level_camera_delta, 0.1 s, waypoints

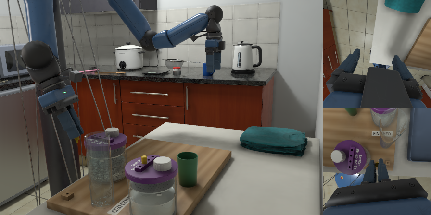R -239 261 787, 38 92 -10, -25 0 -97, 12. L 221 177 1353, 0 100 0, -44 0 -90, 94. Base. Camera 456, -1 25 97, 100 4 0

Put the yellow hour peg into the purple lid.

R507494507501490500489 L500500500 B500500500
